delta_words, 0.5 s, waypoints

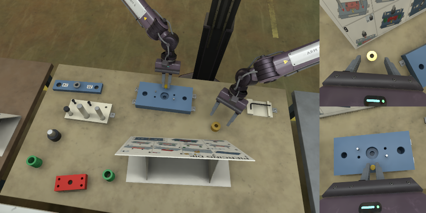R 25 850 561, -7 88 -46, -99 0 14, 14. L 255 827 380, -30 87 -39, -79 0 61, 70. Base. Camera 902, 0 89 47, 100 1 0

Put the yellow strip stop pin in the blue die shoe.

R down 2 away 1 tipaway 0 open 28 L away 1
